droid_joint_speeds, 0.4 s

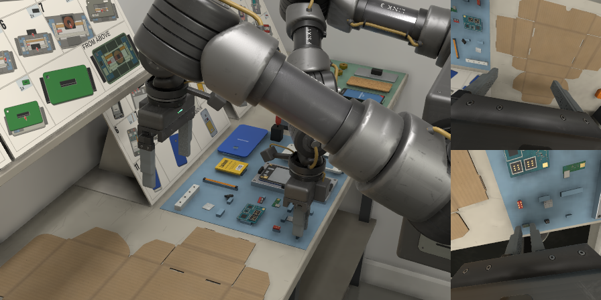R joints 102 -1 -117 124 -61 -5 29, 351 -47 28, 0 0 -100, 4 -100 0, 17. L joints 120 17 -114 96 -73 27 167, 538 146 214, 0 0 -100, 0 100 0, 110. Torso joints 703. Base. Camera 17 1048 823, 36 -79 -49, -90 -43 4

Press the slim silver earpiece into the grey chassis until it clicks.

[-0.01, 0.01, -0.01, -0.01, 0.00, -0.01, -0.02, 0.84, 0.00, -0.01, 0.00, -0.01, 0.00, 0.00, 0.00, 0.00, 0.000, 0.000, 0.000, 0.000]
